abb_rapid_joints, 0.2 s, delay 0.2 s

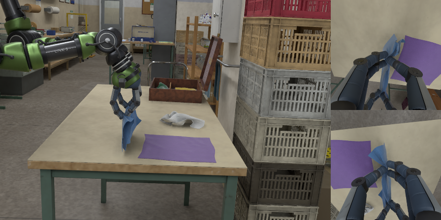R joints -19 15 87 -14 -66 -158, 598 -64 982, -3 0 -100, -100 1 3, 0, tips 0 -7 146, 12 10 148, -12 9 147. L joints -18 14 88 -14 -66 -158, 596 77 983, -2 -1 -100, 100 5 -3, 0, tips 0 9 145, 12 -4 146, -12 -4 147. Torso joints 785. Base. Camera 675 -1201 1286, 5 97 -25, 100 -4 5
T_ROB_R: MoveAbsJ [-19.4,15.1,86.8,-13.7,-65.6,-158.3], vmax, fine, tool0;
T_ROB_R: g_MoveTo 0.0;
T_ROB_R: Set_thumb [0.0,-7.0,145.6];
T_ROB_R: Set_index [11.5,9.6,147.8];
T_ROB_R: Set_middle [-11.5,8.6,146.9];
T_ROB_L: MoveAbsJ [-18.0,14.2,88.1,-13.7,-66.0,-157.8], vmax, fine, tool0;
T_ROB_L: g_MoveTo 0.0;
T_ROB_L: Set_thumb [0.0,9.3,144.5];
T_ROB_L: Set_index [11.5,-3.8,146.3];
T_ROB_L: Set_middle [-11.5,-3.9,146.6];
Set_torso [784.8];
Set_base [0.0,0.0,0.0];

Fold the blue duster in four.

T_ROB_R: MoveAbsJ [-19.4,14.8,87.6,-13.8,-65.5,-158.2], vmax, fine, tool0;
T_ROB_R: Set_thumb [0.0,7.6,138.7];
T_ROB_R: Set_index [11.5,-3.7,142.3];
T_ROB_R: Set_middle [-11.5,-2.3,142.1];
T_ROB_L: MoveAbsJ [-18.1,14.0,88.8,-14.1,-66.1,-157.7], vmax, fine, tool0;
T_ROB_L: Set_thumb [0.0,-1.0,140.3];
T_ROB_L: Set_index [11.5,5.4,141.7];
T_ROB_L: Set_middle [-11.5,5.7,142.3];
Set_base [0.0,-0.1,0.0];
